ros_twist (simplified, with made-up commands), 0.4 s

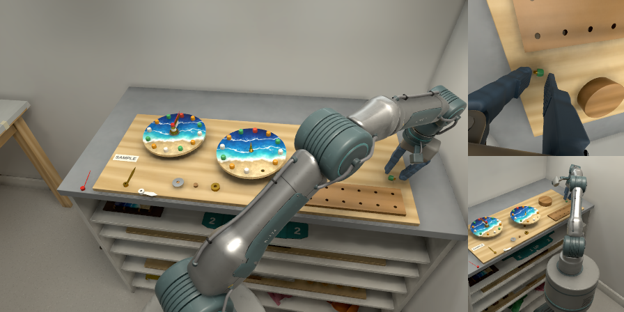R 535 -450 52, 6 18 -98, 36 91 19, 27. Base. Camera -201 -171 789, 68 19 -71, 21 -98 -5

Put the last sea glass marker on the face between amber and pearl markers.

twist: {linear: {x: -0.013, y: 0.009, z: 0.034}, angular: {x: -0.09, y: -0.02, z: -1.70}}
gripper: {position: 0.022}
cmd_vel: {linear: {x: 0.000, y: 0.000}, angular: {z: 0.000}}
